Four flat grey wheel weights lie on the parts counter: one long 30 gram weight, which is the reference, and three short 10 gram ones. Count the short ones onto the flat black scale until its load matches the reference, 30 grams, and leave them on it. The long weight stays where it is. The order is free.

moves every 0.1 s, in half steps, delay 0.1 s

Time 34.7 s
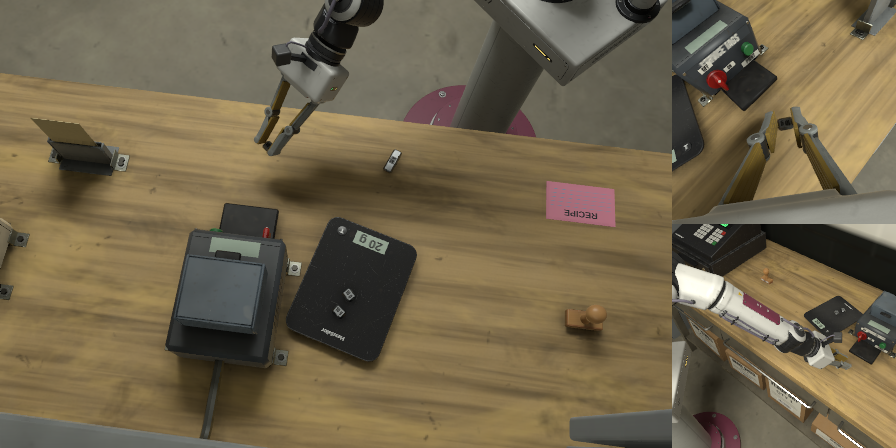C571 R480741369450571450429500570021

R598504389500494500500
R593506386500494500500
R589508381
R584510378497496501500
R580514376497496501500
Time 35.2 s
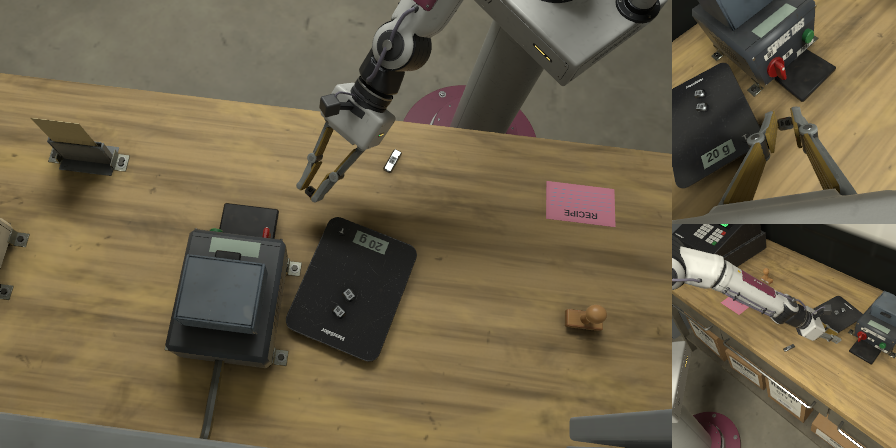C571 R499741348452571448426500568021

R576518375
R572520375499498502500
R562522385499498502500
R550518401496498502500
R532512435
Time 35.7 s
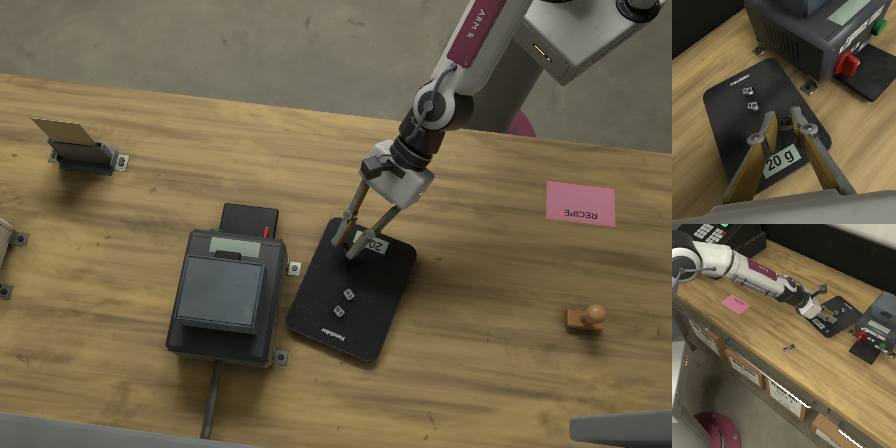C571 R513745324453570447425500567021

R517506463
hold
hold
hold
hold
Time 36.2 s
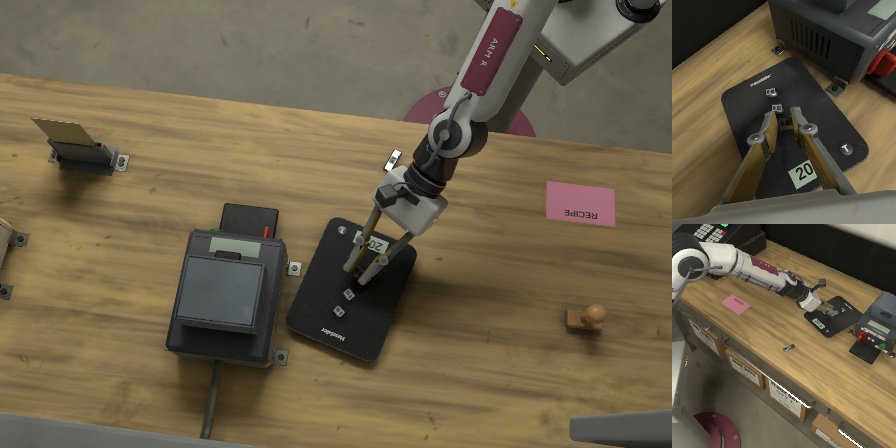C571 R517747316452569445425500566021

R504512498503500499500
R506522494
R507530493
R504528493501500498521
R502520497501500498500
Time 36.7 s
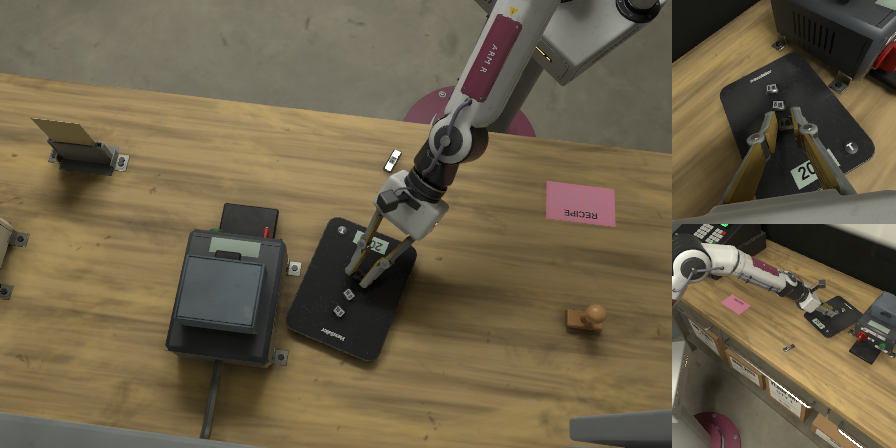C571 R518750315453570446425500566021

hold
hold
hold
hold
hold
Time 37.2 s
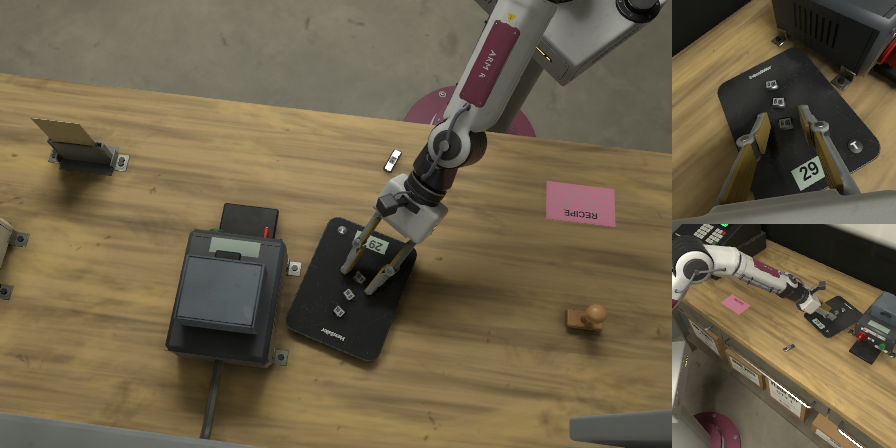C571 R518752314453570446425500566042

hold
R504482505
R510462514499500502519
R523438527
R534424539499500502538
R544420550
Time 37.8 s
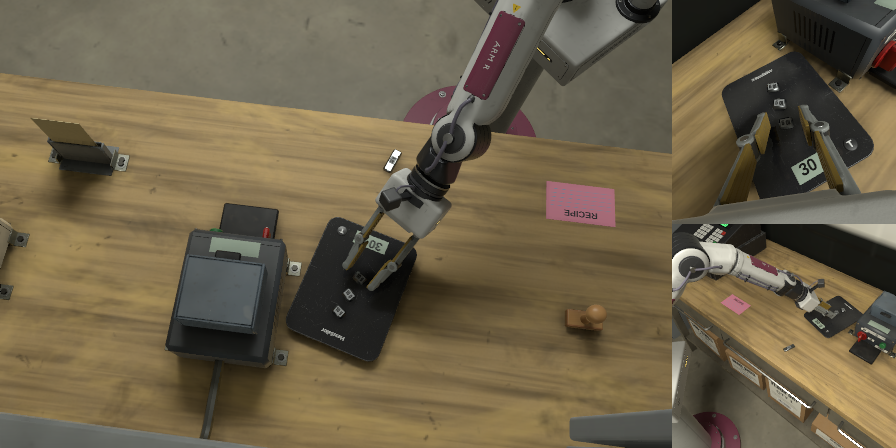C571 R520747316453570446425500566048

R550420556500500500529
R546432554
R542446546
R527468532
R515484517
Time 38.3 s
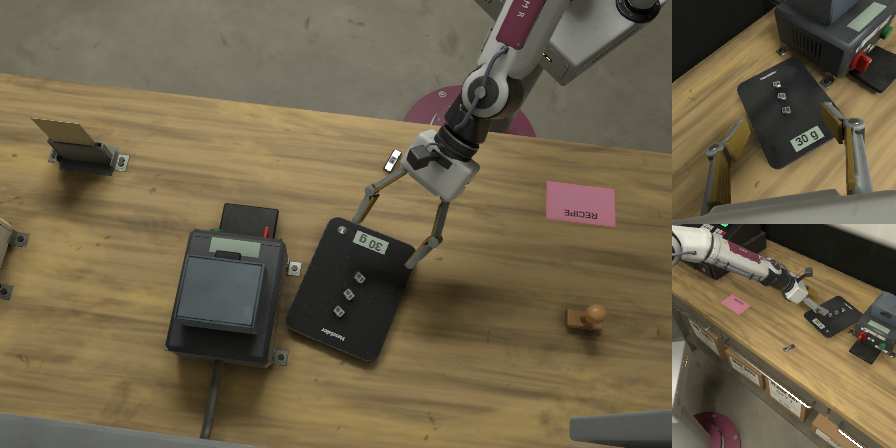C571 R528733326452569446425500566099

hold
hold
hold
hold
hold
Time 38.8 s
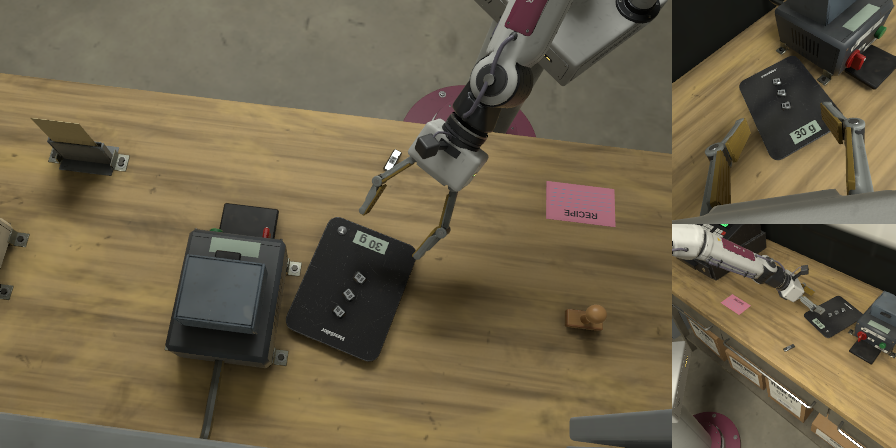C571 R530730328453569446425500566099

hold
hold
hold
hold
hold
